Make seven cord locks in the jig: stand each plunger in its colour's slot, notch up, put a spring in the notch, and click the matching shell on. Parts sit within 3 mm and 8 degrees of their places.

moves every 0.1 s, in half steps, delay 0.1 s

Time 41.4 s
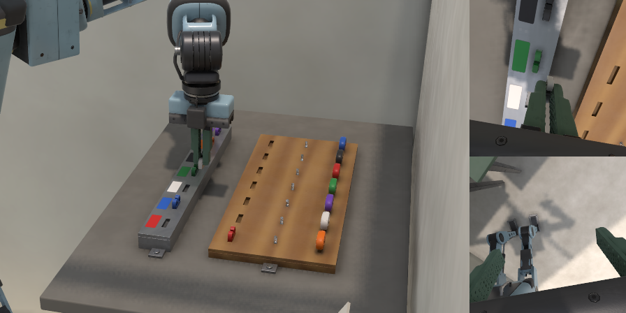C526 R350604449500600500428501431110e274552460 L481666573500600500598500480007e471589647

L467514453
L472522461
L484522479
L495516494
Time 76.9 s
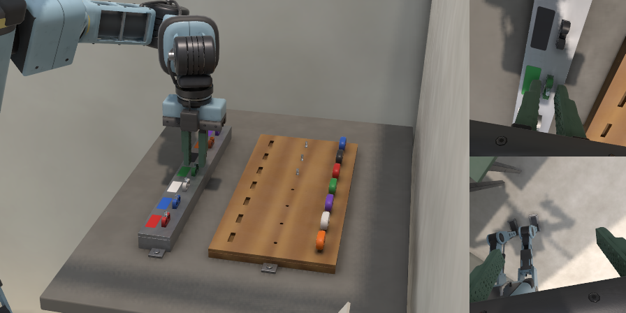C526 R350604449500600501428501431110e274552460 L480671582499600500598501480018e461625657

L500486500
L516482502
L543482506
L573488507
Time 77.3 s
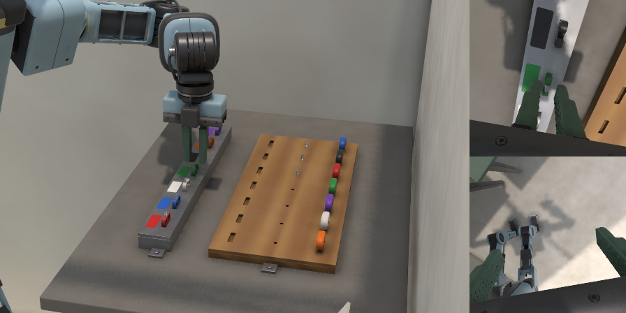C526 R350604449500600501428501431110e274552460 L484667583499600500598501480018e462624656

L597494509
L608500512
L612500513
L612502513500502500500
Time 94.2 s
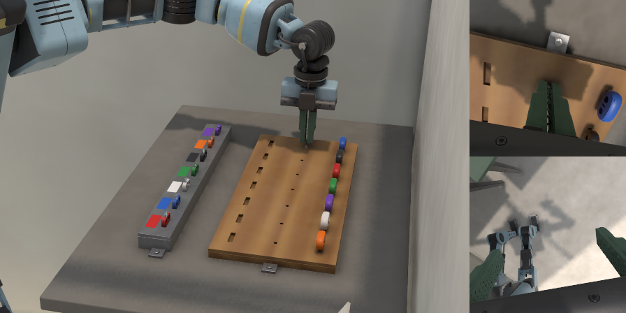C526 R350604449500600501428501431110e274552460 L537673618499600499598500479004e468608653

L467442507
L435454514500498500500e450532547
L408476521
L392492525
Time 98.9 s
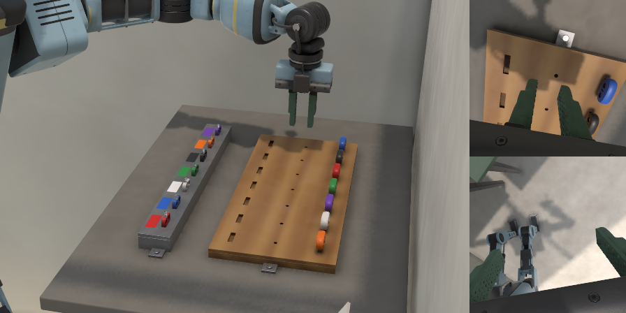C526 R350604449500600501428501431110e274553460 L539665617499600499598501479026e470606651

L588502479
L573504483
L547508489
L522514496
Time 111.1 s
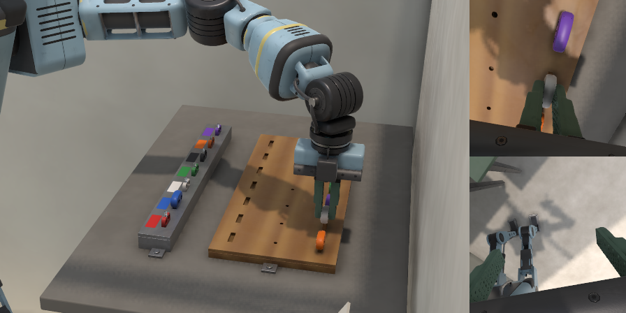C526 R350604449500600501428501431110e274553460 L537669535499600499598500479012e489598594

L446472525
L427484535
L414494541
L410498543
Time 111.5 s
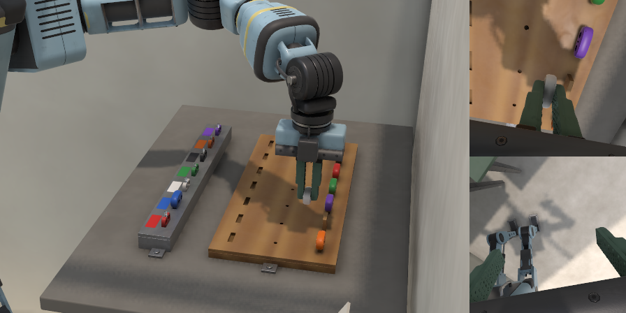C526 R350604449500600501428501431110e274552460 L523664543500600499598500479012e487594610

L410500543
L410500543e481510574
L410500545e480516566
L410500545e478514562
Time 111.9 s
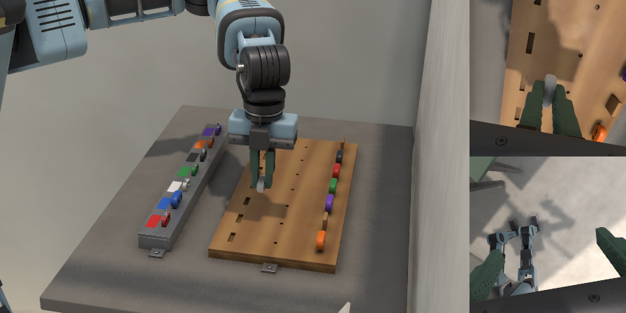C526 R350604449500600501428501431110e274553460 L506664551500600499598500479012e483596626

L410500543e477516556
L410500543e475520555
L414500543e475522551
L427502537502500502500
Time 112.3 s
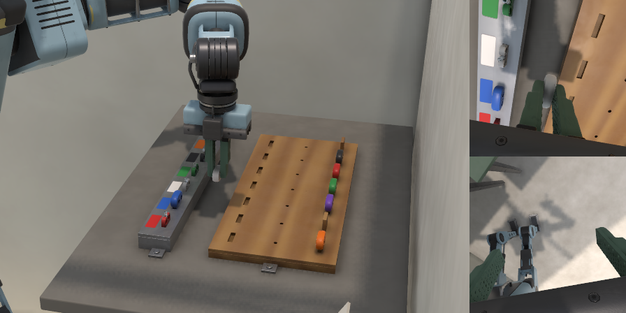C526 R350604449500600501428501431110e274553460 L487664561500600500598500479012e478600639

L444504528
L469510515
L488516505
L498514500
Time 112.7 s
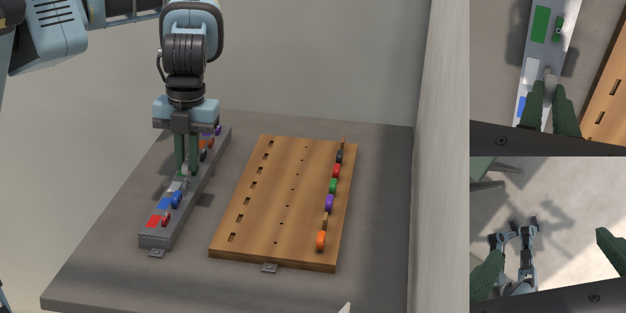C526 R350604449500600501428501431110e274552460 L477666566500600501598501479012e476602643

hold
hold
hold
L502506500
L502510500
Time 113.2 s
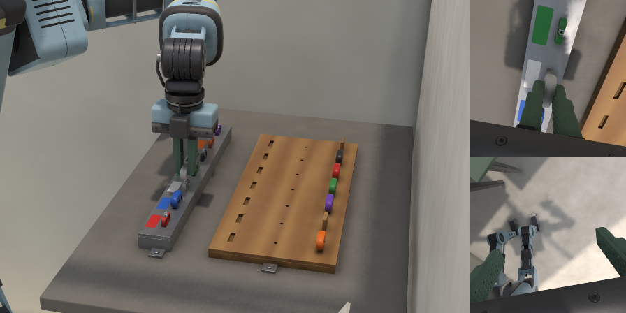C526 R350604449500600501428501431110e274552460 L477667566499600501598501479012e476602642

L500514502
L498516502
L498518500
L500520500
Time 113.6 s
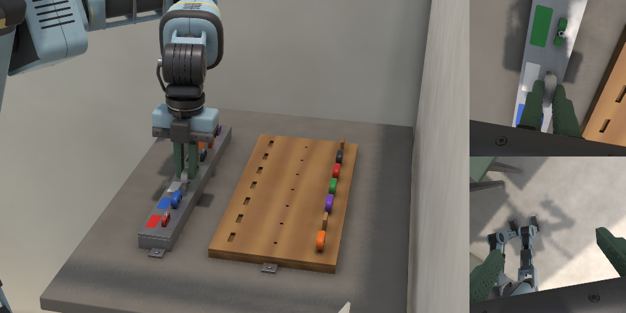C526 R350604449500600501428501431110e274552460 L477670566499600501598501479012e476602642

L502522500
L500524500
L500524500
L500530500
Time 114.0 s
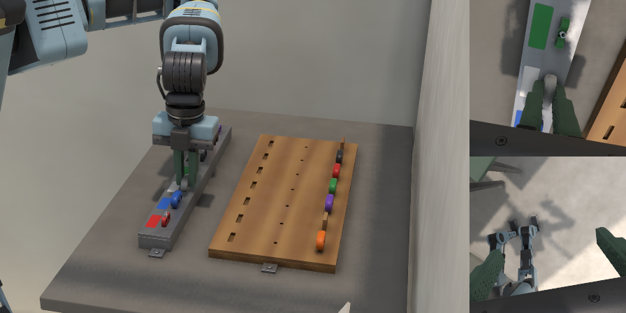C526 R350604449501600501428501431110e274552460 L477673566500600500598500479012e477602641

L500530502
hold
L500520502
L500508502
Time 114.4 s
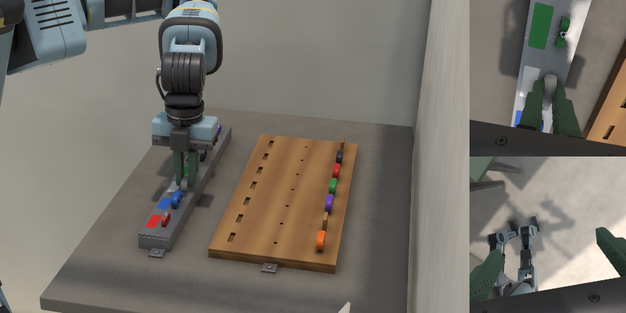C526 R350604449501600501428501431110e274553460 L477673566500600501598500479012e477602641

L500498502
L500492504
L500490502
L500494502
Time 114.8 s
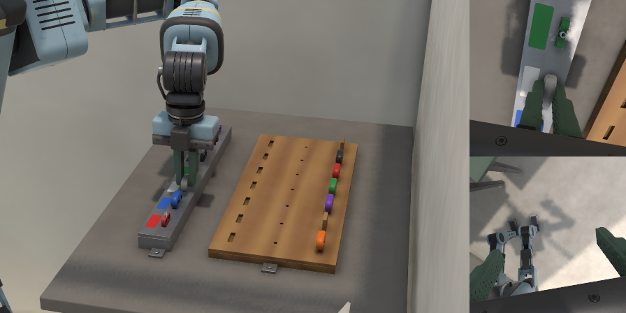C526 R350604449500600501428501431110e274553460 L477672566499600500598501479012e476602642

hold
hold
L500506500
L500510498
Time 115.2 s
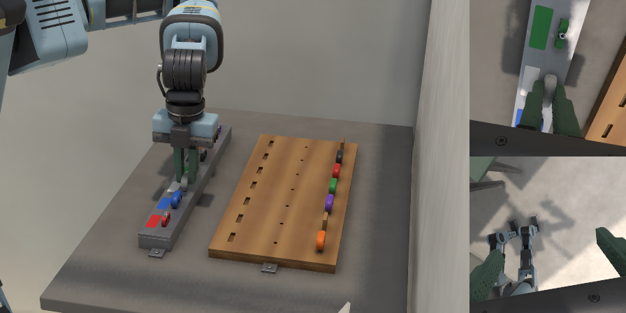C526 R350604449500600501428501431110e274552460 L477672566499600500598501479012e476602642

hold
L500504500500500500514
hold
hold
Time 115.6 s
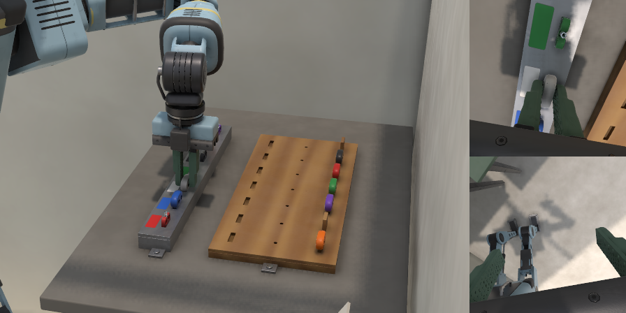C526 R350604449500600501428501431110e274552460 L477673566499600500598501479026e477602642

hold
L502498500
L502482500
L506464497
L535464493
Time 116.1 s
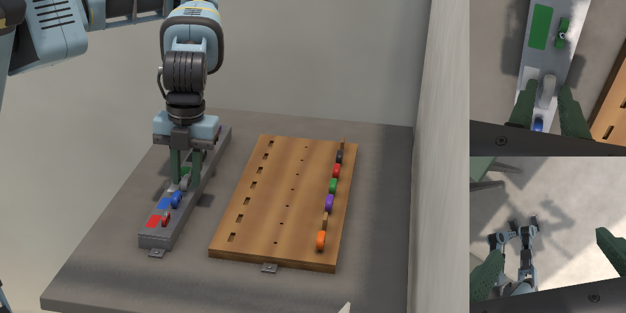C526 R350604449500600501428501431110e274552460 L477670566499600500598501479026e476602642

L571476485
L594488479e519488472
L606496476
L610502475
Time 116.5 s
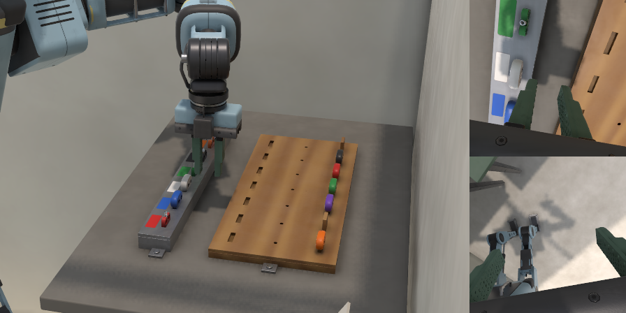C526 R350604449500600501428501431110e274552460 L493666562499600500598501479026e479599636

L610502475
L610502475
L610500477e522494440
L610500477
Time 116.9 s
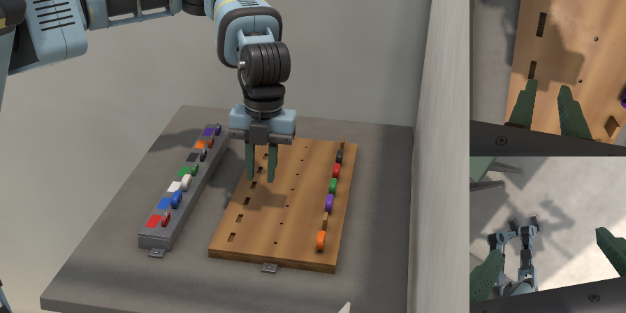C526 R350604449500600501428501431110e274552460 L516666557498600500598501479026e485596623

L608502477
L594502479
L573506483
L541512492
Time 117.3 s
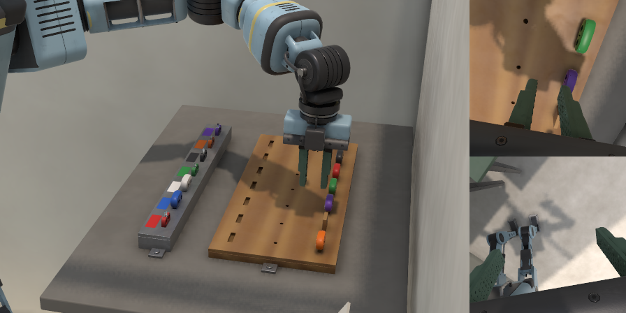C526 R350604449500600501428501431110e274552460 L538666552498600500598502479026e488596607

L514516499
L500512502
L498506500
hold
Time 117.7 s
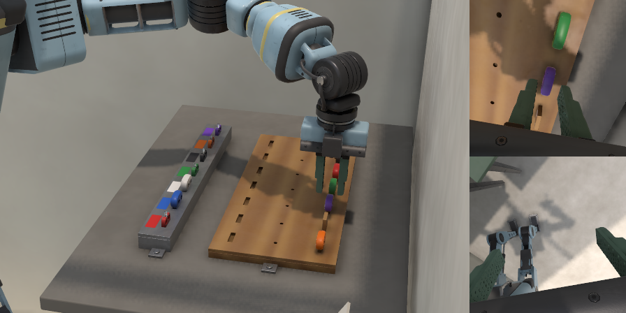C526 R350604449500600501428501431110e274552460 L541668551499600499598501479026e488597605

hold
hold
L500514500
L500526500
L500530500
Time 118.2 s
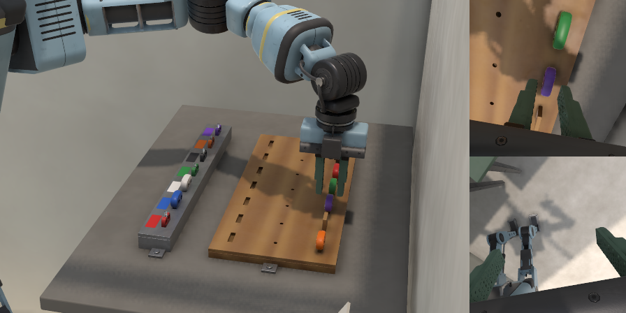C526 R350604449500600501428501431110e274552460 L541671551499600500598501479026e489598605

L502522500
L500514500
hold
hold
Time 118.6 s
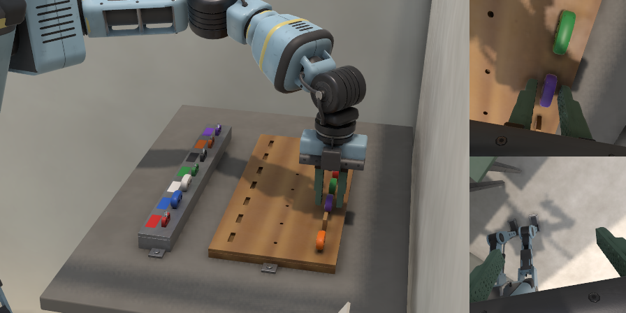C526 R350604449500600501428501431110e274552460 L541675551499600500598501479026e489600604

L500500500500502500474
hold
hold
hold
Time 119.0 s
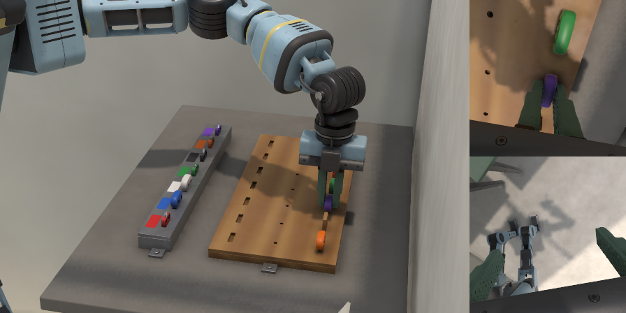C526 R350604449500600501428501431110e274552460 L541675551499600500598501478012e489600604

L500498500
L500490500
L500480500
L500468500
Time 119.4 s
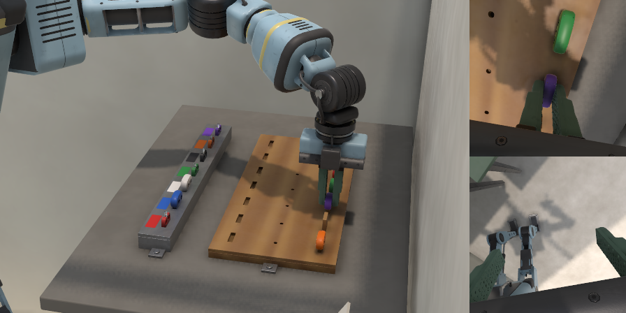C526 R350604449500600501428501431110e274552460 L541673551499600499598501478012e489599604

L496460504
L482462526
L467470551500498500500
L455484571
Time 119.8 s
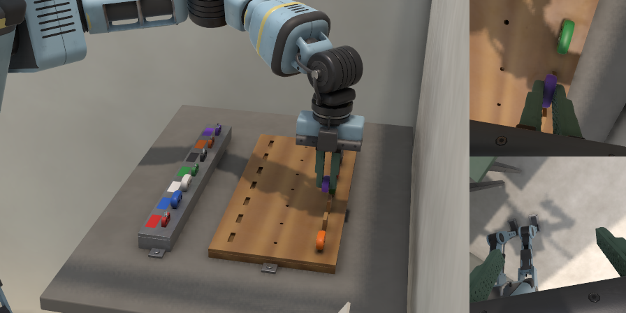C526 R350604449500600501428501431110e274552460 L538665556499600500598500479012e487595613

L445494580
L442500586
L442500586
L442502586
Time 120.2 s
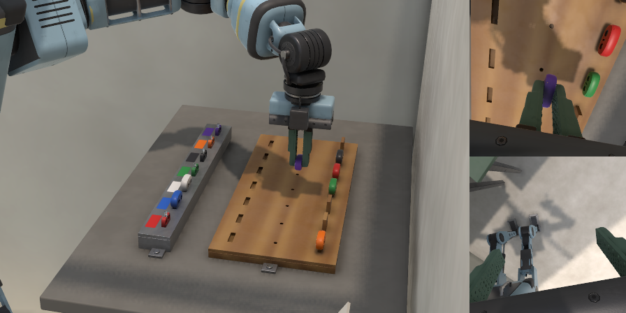C526 R350604449500600501428501431110e274552460 L526664574500600499598500479012e480597636

L442500584
L444500584
L444500586
L444500586e429562571
